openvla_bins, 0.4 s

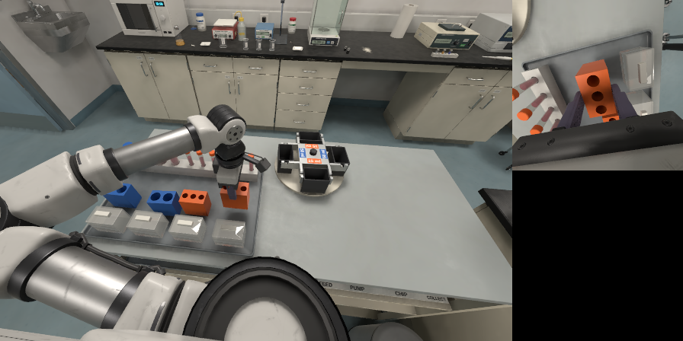R -62 51 572, -1 64 77, -12 76 -64, 46. Base. Head 6 50. Camera 611, 0 -64 -77

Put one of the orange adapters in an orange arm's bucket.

176 74 141 128 127 126 83 128 128 128 128 128
